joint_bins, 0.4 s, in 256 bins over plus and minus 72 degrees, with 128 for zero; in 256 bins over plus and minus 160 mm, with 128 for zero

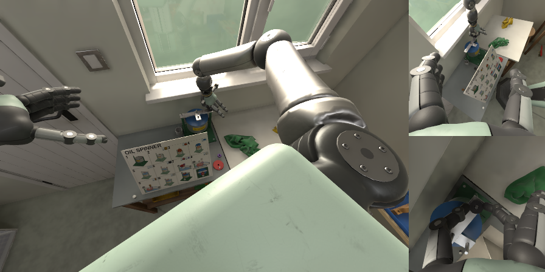R joints 94 38 -124 74 -66 -3 -78, 614 -410 214, 7 -27 -96, -91 -41 4, 23, tips 0 -22 145, 23 99 133, 0 19 146, -23 101 131. L joints 71 60 -37 131 -68 19 173, 457 87 586, 23 -78 -58, -97 -15 -18, 126, tips 0 76 145, 23 -74 147, 0 -74 147, -23 -74 147. Torso joints 844. Base. Camera 115 -38 838, 46 -30 -84, -54 -84 0

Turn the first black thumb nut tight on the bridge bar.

124 120 131 119 118 126 151 9 128 135 124 128 121 134 128 118 121 128 122 133 128 128 128 128 128 128 128 255 128 128 128 128 128 128 128 128 128 128 128 128 128 128 128 128
